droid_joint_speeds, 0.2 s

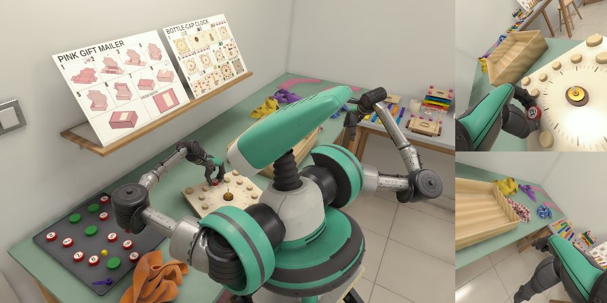R joints 125 138 -67 125 -101 96 -151, 223 -587 207, 1 2 -100, 65 -76 -1, 96, tips 15 -12 123, 21 106 124, 4 106 125, -13 107 122, -28 104 102. L joints 107 22 -92 90 107 -54 -28, 503 -97 48, 0 0 -100, 2 100 0, 22, tips 16 -28 124, 23 -66 125, 6 -64 125, -10 -43 56, -22 -41 51. Torso joints 130. Base. Camera -239 528 824, 61 -57 -55, -68 -73 1

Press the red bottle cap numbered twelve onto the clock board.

[0.00, 0.00, 0.00, 0.00, 0.00, 0.00, 0.00, 0.00, 0.000, 0.000, 0.000, 0.000, 0.000, 0.000, 0.000, 0.000, 0.000, 0.000, 0.000, 0.000, 0.000, 0.000, 0.000, 0.04, -0.04, 0.01, -0.05, 0.03, -0.09, 0.01, 0.91, -0.008, 0.097, 0.033, 0.007, -0.049, 0.014, 0.001, -0.045, 0.017, 0.000, 0.000, 0.000, 0.000, 0.000, 0.000, 0.000, 0.000, 0.000, 0.00]
